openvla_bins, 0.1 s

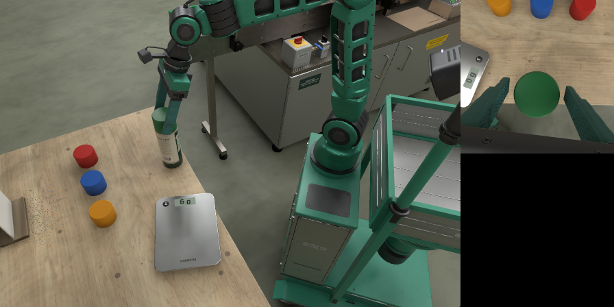R -190 -98 899, -32 71 62, -36 -70 61, 88. Camera 800, 0 -66 -75

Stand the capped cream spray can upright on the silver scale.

128 134 135 128 128 128 175
